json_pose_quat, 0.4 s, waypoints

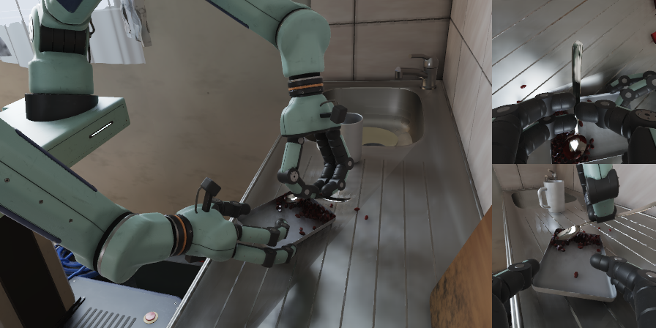R 668 -60 38, 44 79 -42, 85 -52 -7, 86, tips 0 -60 177, 15 31 176, -15 65 178. L 759 -8 74, 14 -30 -94, -60 -79 16, 0, tips 0 13 159, 15 -7 160, -15 -7 160. Camera 865 -605 469, -32 82 -47, 94 31 -11
{"right": {"position": [0.668, -0.060, 0.038], "rotation": [0.290, -0.745, -0.397, -0.451], "gripper": 0.086, "thumb": [0.000, -0.060, 0.177], "index": [0.015, 0.031, 0.176], "middle": [-0.015, 0.065, 0.178]}, "left": {"position": [0.759, -0.008, 0.074], "rotation": [0.124, 0.938, -0.303, 0.117], "gripper": 0.000, "thumb": [0.000, 0.013, 0.159], "index": [0.015, -0.007, 0.160], "middle": [-0.015, -0.007, 0.160]}}

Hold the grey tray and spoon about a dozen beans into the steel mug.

{"right": {"rotation": [0.291, -0.746, -0.395, -0.451], "gripper": 0.071, "thumb": [0.000, -0.036, 0.175], "middle": [-0.015, 0.029, 0.175]}, "left": {"position": [0.760, -0.008, 0.074], "thumb": [0.000, 0.010, 0.157], "index": [0.015, -0.004, 0.158], "middle": [-0.015, -0.004, 0.158]}}
